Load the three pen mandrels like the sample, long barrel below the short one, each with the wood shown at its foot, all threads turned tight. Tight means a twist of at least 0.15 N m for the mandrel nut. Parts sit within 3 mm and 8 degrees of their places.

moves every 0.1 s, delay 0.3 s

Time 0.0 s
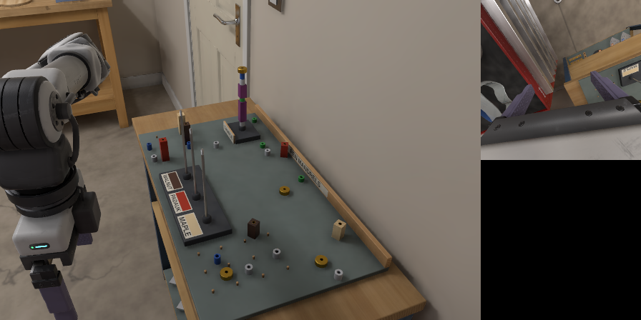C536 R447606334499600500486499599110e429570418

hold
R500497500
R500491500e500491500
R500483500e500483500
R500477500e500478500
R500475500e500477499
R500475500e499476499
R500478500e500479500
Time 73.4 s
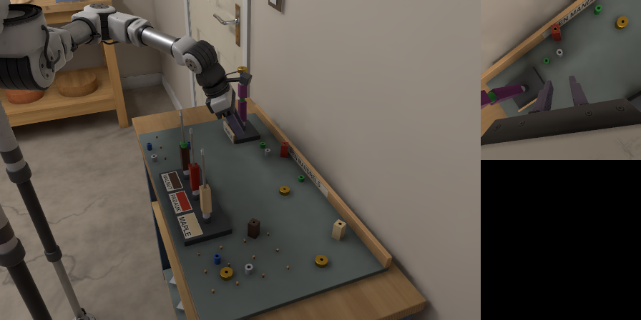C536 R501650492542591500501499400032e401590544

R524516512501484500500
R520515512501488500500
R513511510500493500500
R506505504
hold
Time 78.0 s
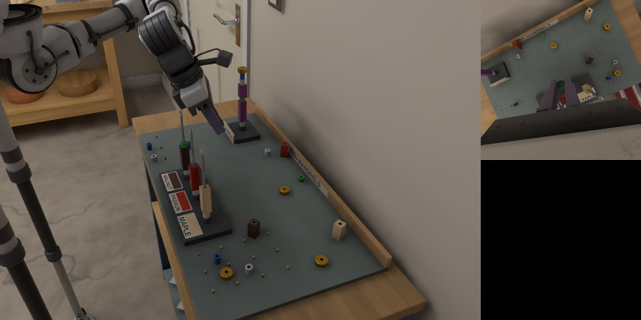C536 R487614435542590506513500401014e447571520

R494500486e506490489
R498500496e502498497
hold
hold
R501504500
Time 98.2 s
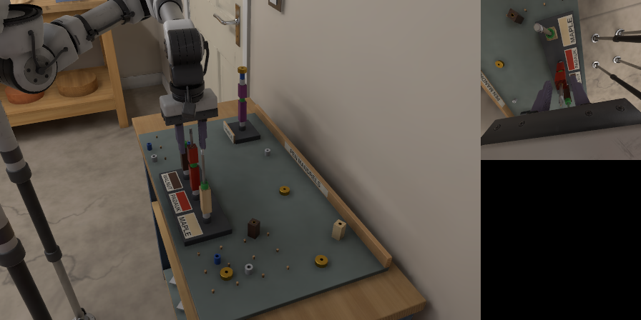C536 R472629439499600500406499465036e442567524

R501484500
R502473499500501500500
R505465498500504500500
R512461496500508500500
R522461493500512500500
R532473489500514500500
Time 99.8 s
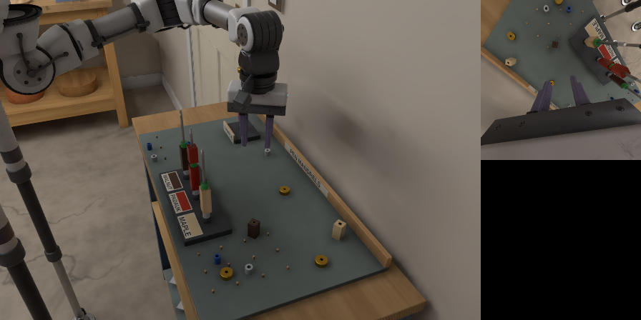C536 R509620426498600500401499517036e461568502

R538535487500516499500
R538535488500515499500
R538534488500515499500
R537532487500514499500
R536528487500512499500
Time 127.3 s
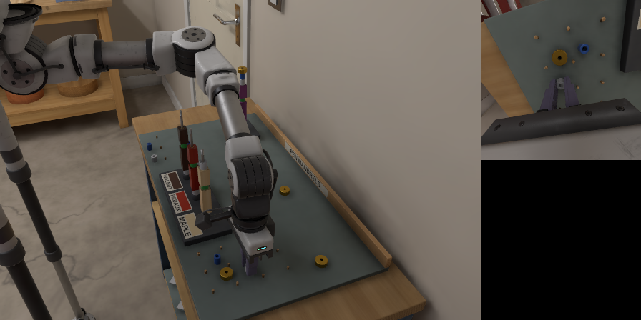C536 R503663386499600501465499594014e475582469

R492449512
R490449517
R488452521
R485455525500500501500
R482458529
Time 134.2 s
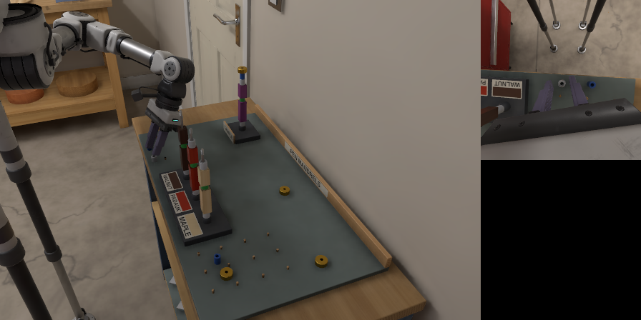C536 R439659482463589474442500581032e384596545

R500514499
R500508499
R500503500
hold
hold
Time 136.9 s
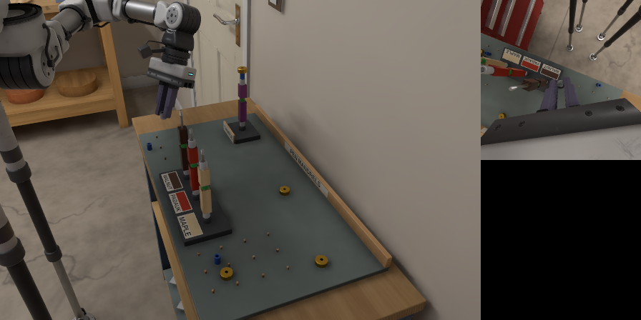C536 R454621468476590463416499554014e398576545

R517491484500496500500
R510497490500498500500
hold
hold
R500500501
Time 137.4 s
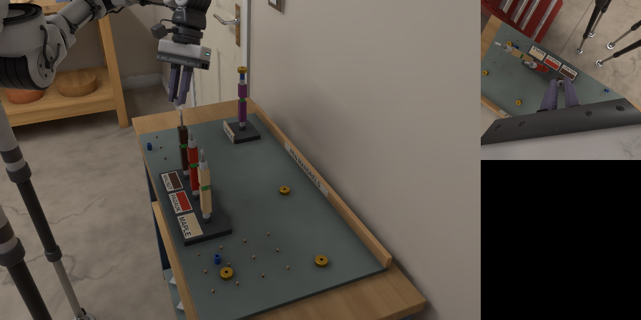C536 R464610459480590461409499542014e408569542

R501501500
R501505500
R500509501499500500500
R500511501
R500511501
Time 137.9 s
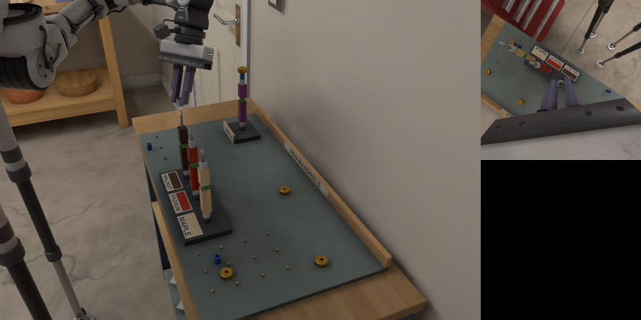C536 R465610458481590460409499541014e409569541

R500512500
R500515500
R500518500e498503501
R500520500e500505500
R500517500
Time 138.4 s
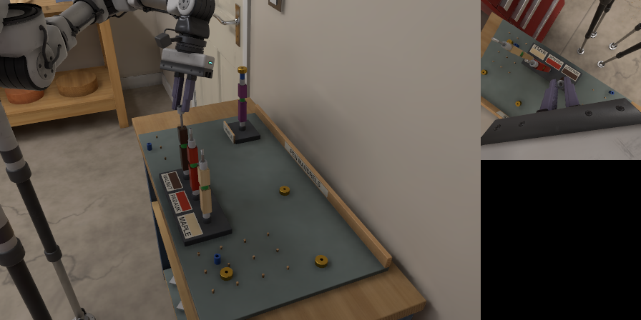C536 R465617458481589459409499541014e409573542

R500512501
R500506501
hold
hold
R501500500501500500516
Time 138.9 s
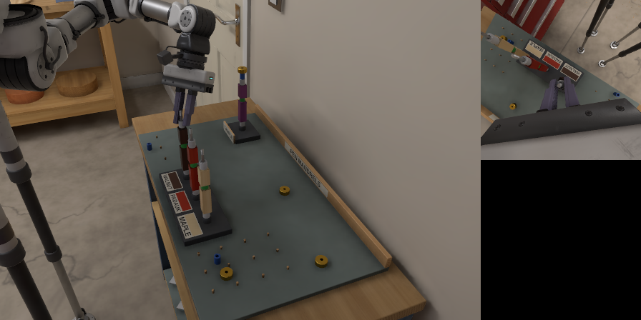C536 R464625458481589459409499542014e409576542

hold
hold
hold
R500500500
hold
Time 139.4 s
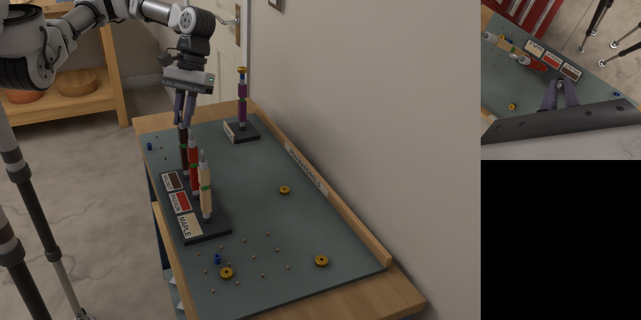C536 R464625458481590460409499541018e409576542

R500496504
R501489512
R497489523
R488498532
R478512536
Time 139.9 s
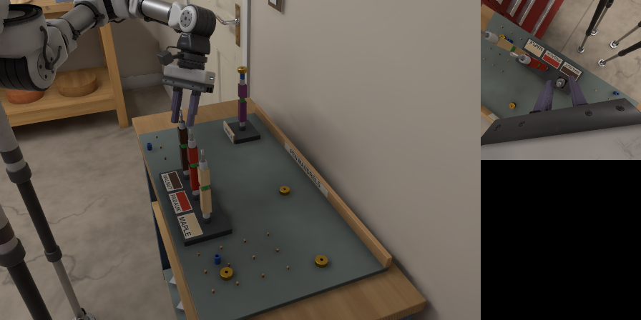C536 R465623460481590460409499541030e407575543

R472525534
R470532531500500500500
R470536528
R470538526
R470539525e457514495
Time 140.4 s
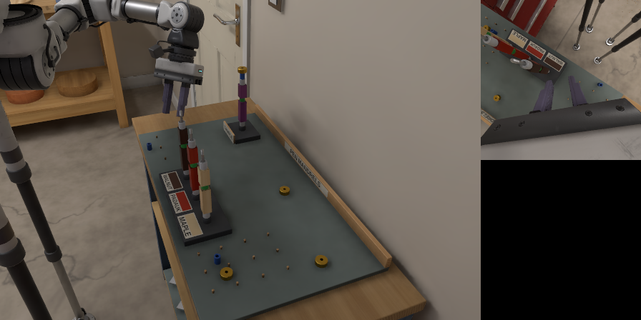C536 R455629476481589460409499541030e391580546

R471538524e459512493
R474536523e466515491
R478531520e471511492
R483525516e480509493
R489516511e488506495
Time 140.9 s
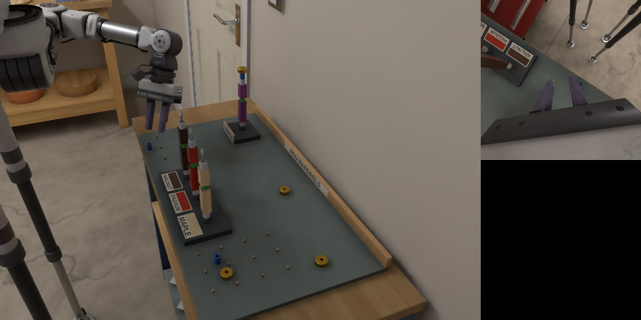C536 R438651491481589459409500541030e364591543

R495507505e495501498
hold
hold
hold
R501507500
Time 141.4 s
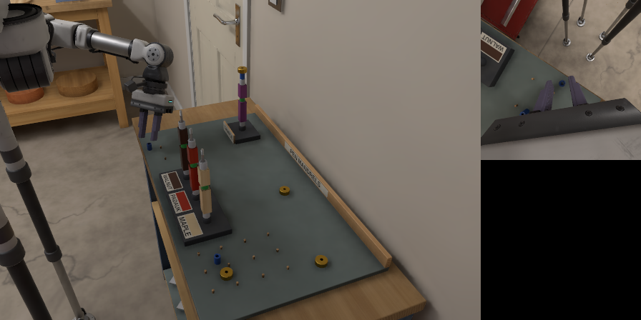C536 R433659496481589459409500541030e357594541

R501514500
R501517500
R500516500
R500510500
hold
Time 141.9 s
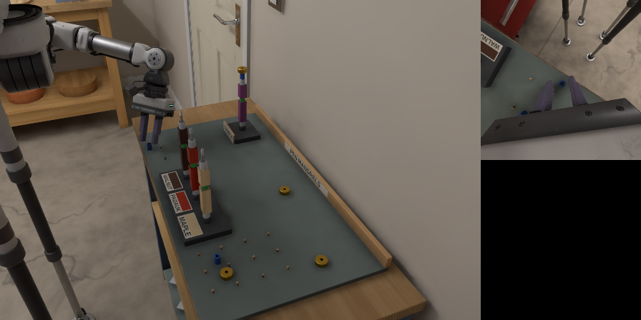C536 R434663496481589459409500541030e358596541

R500500500
hold
R500500500500500500470
hold
hold
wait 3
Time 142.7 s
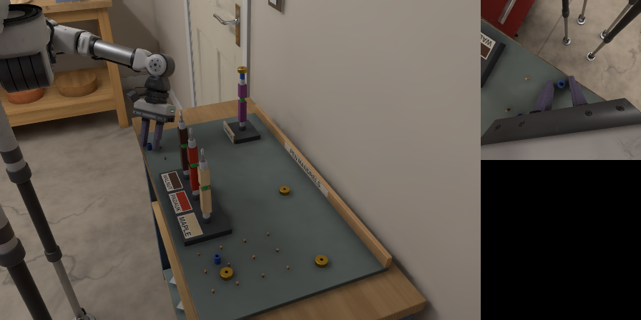C536 R434666496481589459409500541030e358597541

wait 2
R500499500
R500493500
R500486499
R504478495500499500500
R508472490500498500500
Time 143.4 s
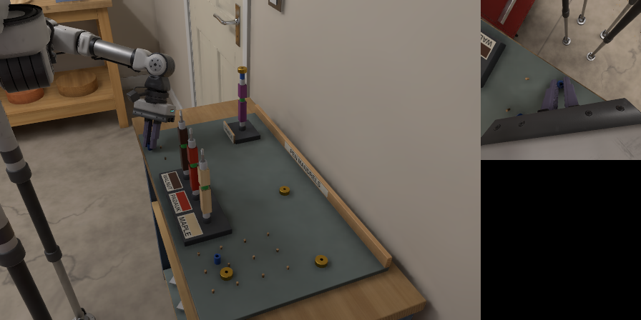C536 R434665496481589459409500541012e358597541

R513466484500497500500
R517463479500496500500
R520462477500495500500
R520461476499495500500
R521462475499494500500
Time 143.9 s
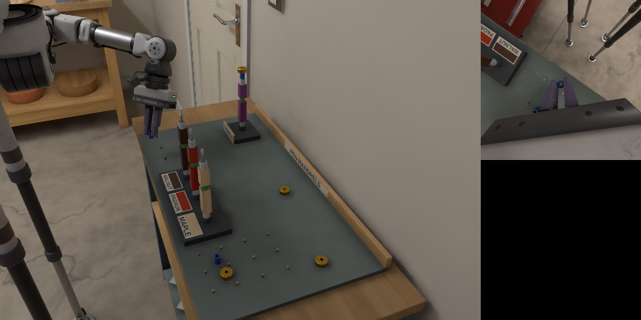C536 R439649490483590459407499537012e364590543

R521463474499493500500
R522463474499493500500
R522464474500494500500
R522465473500494500500
R523466472499494500500
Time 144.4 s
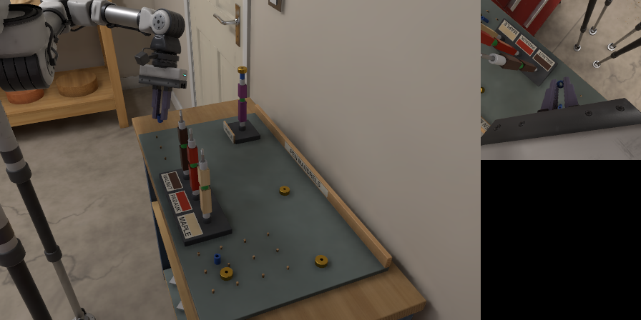C536 R449630478487590458404499528012e375582545

R522469474499495500500
R520474476500496500500
R516485479
R513495484499499499500
R507499492499499499500
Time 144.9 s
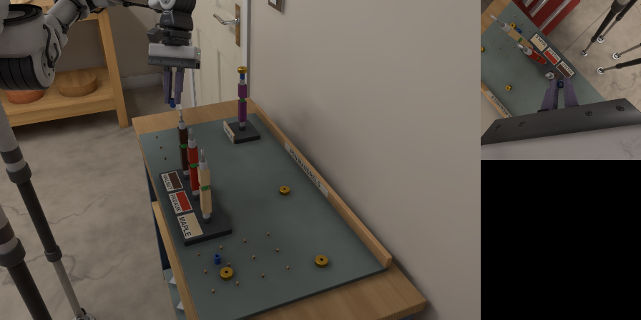C536 R460612464491590457402498518012e393570544

R503500498
R500500500
hold
R500501500
R500504501
R500508501
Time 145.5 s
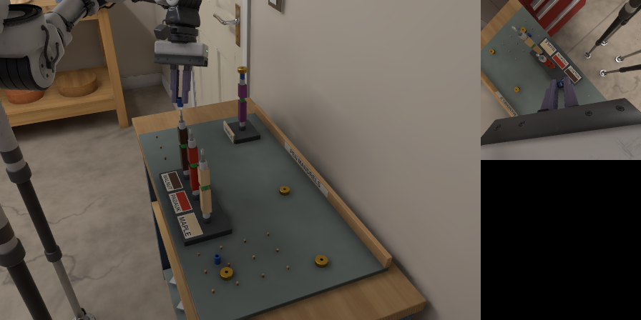C536 R465610458492590456401499516012e402567543

R500510501
R500511501
R500513500
R500516500
R500515500
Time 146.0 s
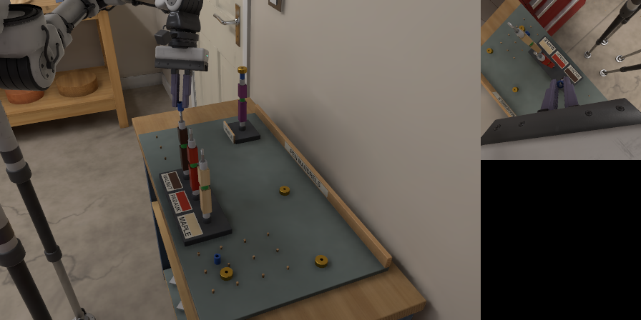C536 R465613458492590456401499516012e402568543

R500511500
R500506500
hold
hold
hold
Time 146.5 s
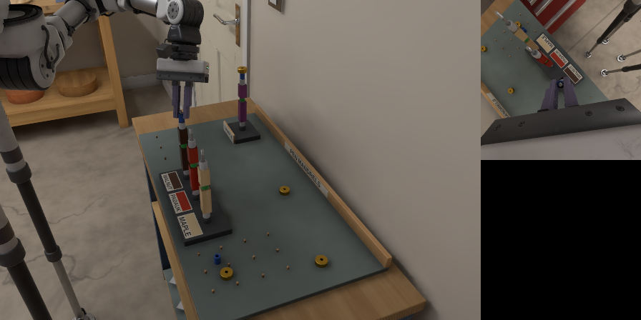C536 R465620458492590456401499516012e402571543

R500500500500500500518
hold
hold
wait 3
R500499506501500500500
R501498517
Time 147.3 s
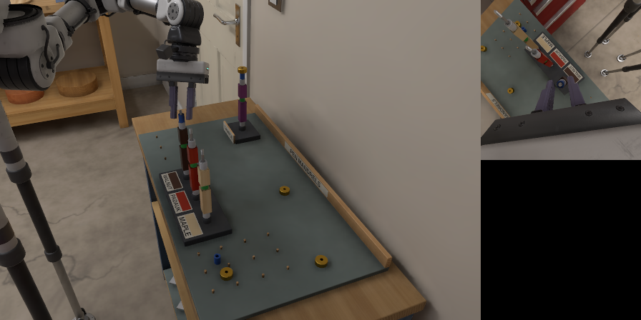C536 R465620458492590456401499516030e401572544

R501504529504500500500e484495502
R500516537508500499500
R499529540512500498500
R497539540514500498500
R496545538516500498500
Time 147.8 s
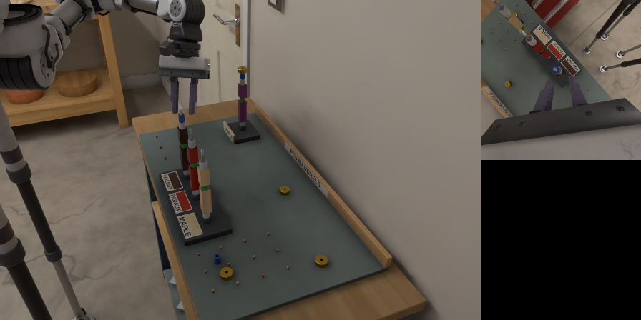C536 R465623469493592462401499516030e396570544

R495547535516500498500
R496545533515500498500
R496543531514500498500
R497537526511500498500
R497529521507500499500
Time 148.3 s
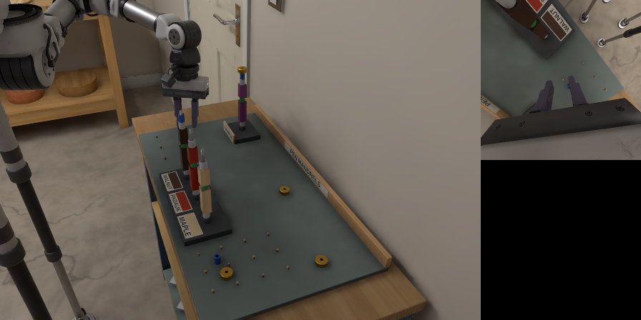C536 R463646489497599488401499516030e391571545

R498519514504500499500
R499508506
hold
hold
hold
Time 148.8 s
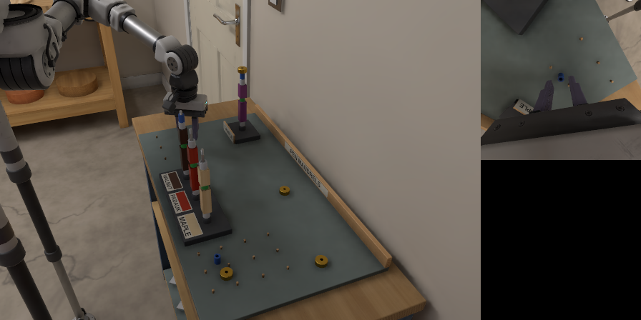C536 R462660498499600500401499516030e390573545

R501508500
R501515500
R501517499
R500514500
R500508500
hold
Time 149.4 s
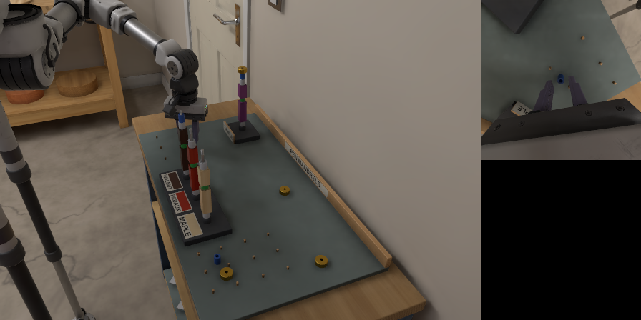C536 R462663498499600500401499516030e391575545

R500500500
hold
R500500500500500500470
hold
hold
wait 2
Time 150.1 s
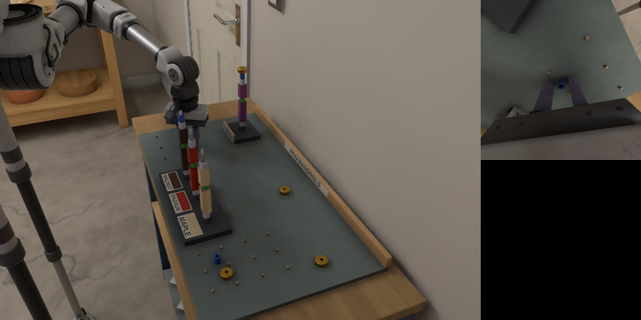C536 R462667498499600500401499516030e392577545

hold
R500499500
R500493500
R500485500
R500475499
R500465498500498500500
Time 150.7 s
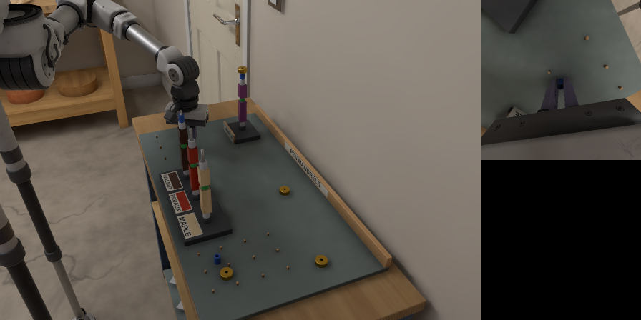C536 R463666498499600500401499516012e392577545

R501456494500493500500
R502451489499489500500
R503450483499487500500
R504451479500486501500
R505453474500485501500
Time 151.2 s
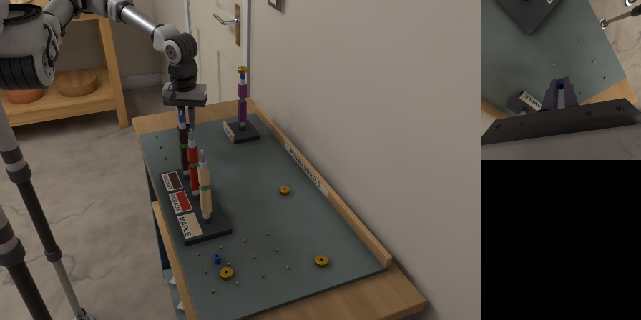C536 R463646496500600500400500507012e390565544

R506456469500484500500e518487495
R506460464499484500500e524495496
R507464460499484500500e532497494
R508468457500484500500e538495491
R508473454500484500500e543496488
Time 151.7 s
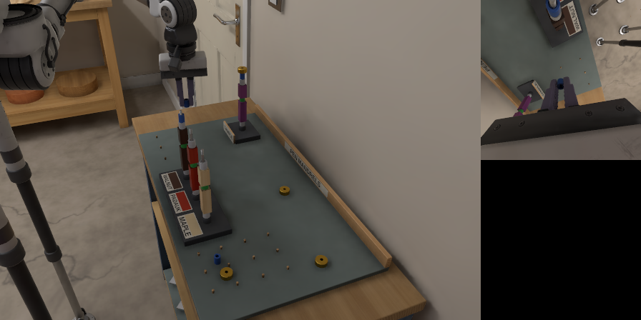C536 R465621481499600500402499479012e398555540

R509479451499485500500e547495483
R509485450499486500500e550498479
R509493451500487500500e549501478
R508501455500489500500e543498476
R507508464499492500500e536505479
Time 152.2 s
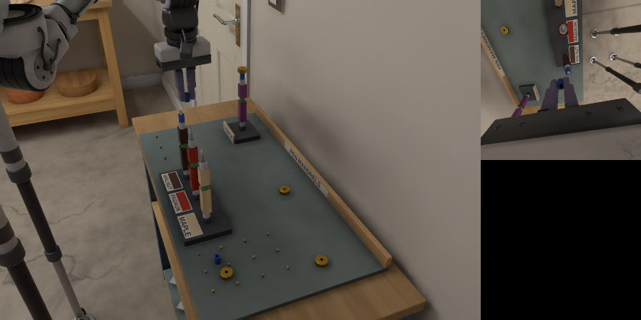C536 R470608456499600500412499452012e421552532

R505510474499496500500e529515487
R502508487e517515494
R501503496
hold
hold
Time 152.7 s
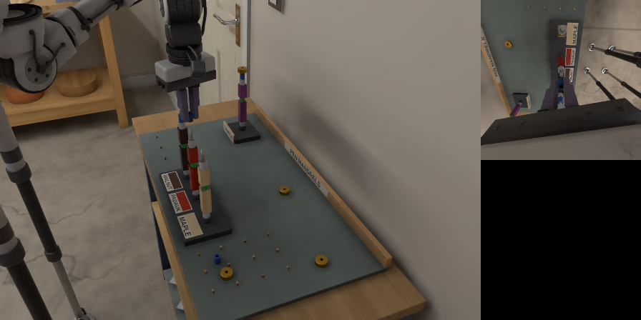C536 R472610440499600500419499442012e437555523

R500504500
R500509500501499500500
R500511500
R500511500
R500513500
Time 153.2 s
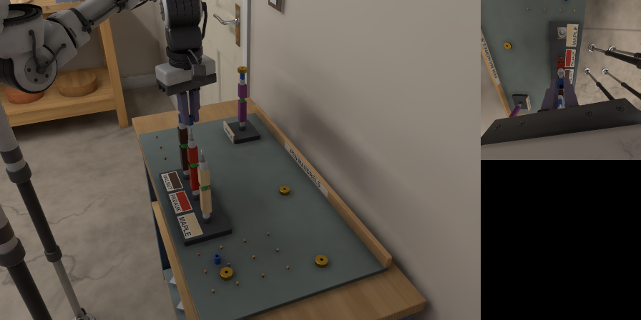C536 R472612439499600500419499442012e439557523

R500515500
R500514500
R500511500
R500506500
R500502500
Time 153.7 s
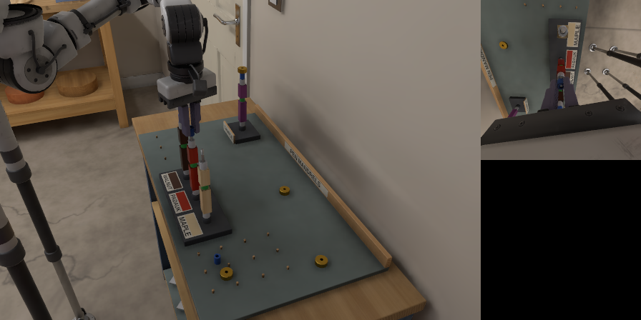C536 R472619439499600501419499441012e440559523

hold
hold
R500500500500500500518
hold
hold
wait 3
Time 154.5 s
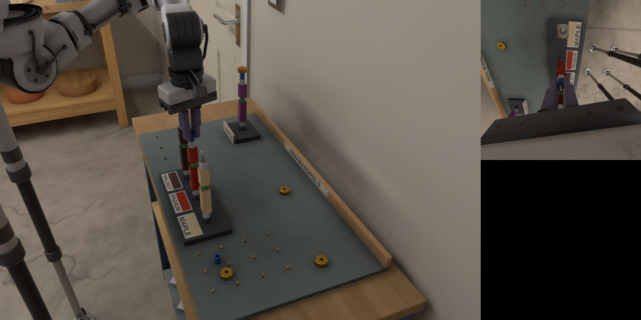C536 R472621439499600501419499441017e440560523

R501495497
R502486491
R506478482
R510475471
R513477461
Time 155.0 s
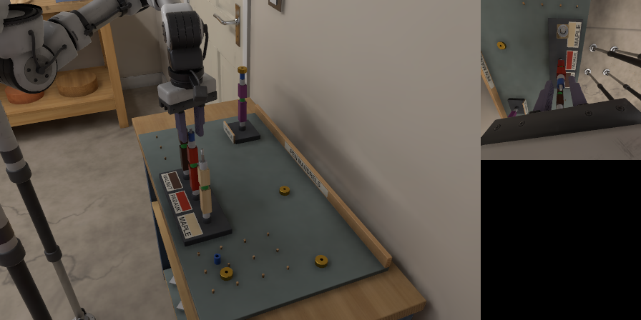C536 R472620439499600501419499441030e441560523

R515482454
R516492450
R516506449
R515520454
R513533461
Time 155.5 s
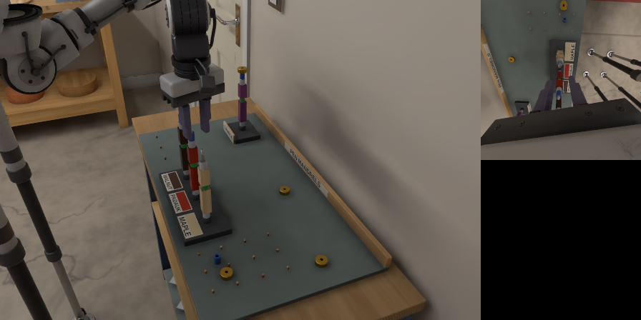C536 R479608419499600501419500441030e455552503

R510543469499500499500
R507550477
R506553484
R504555489
R503554492e510531491
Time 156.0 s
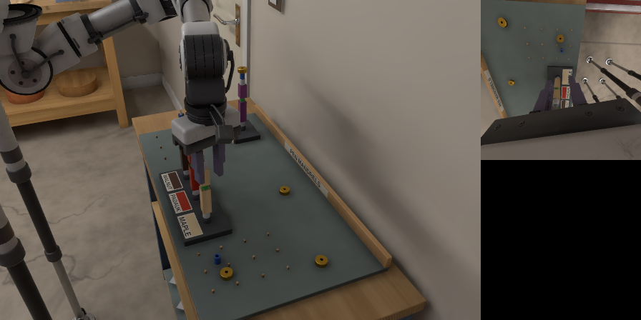C536 R485621399499600501419500441030e465557487

R502551495
R501544498
R500535499
R499522500
R499509500
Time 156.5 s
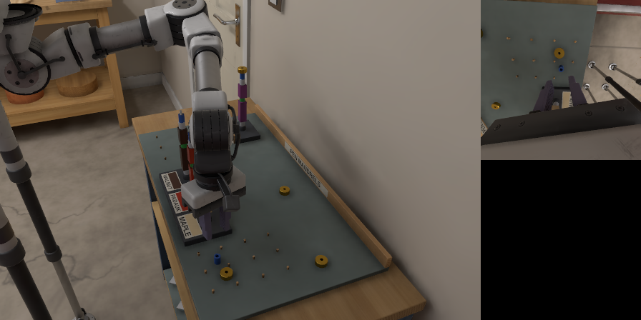C536 R487649393499600501419500441030e472572480

R500502500
hold
hold
R501507500
R501514500500501500500
R501516500
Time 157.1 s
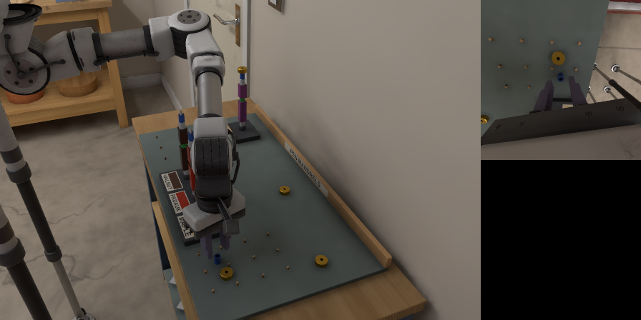C536 R486660393499600501419500441030e472577478

R500514500
R500508500
R500503500
hold
hold
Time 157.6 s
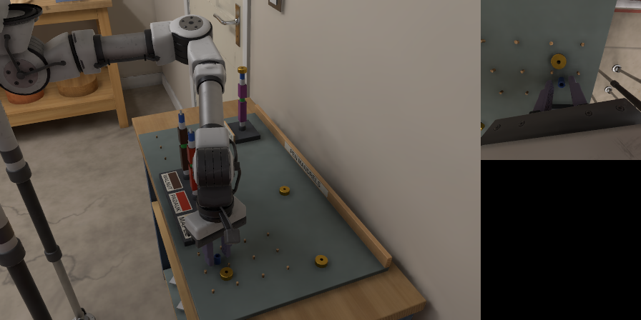C536 R487666393499600501419500442030e473580478

R500500500500500500470
hold
hold
hold
hold
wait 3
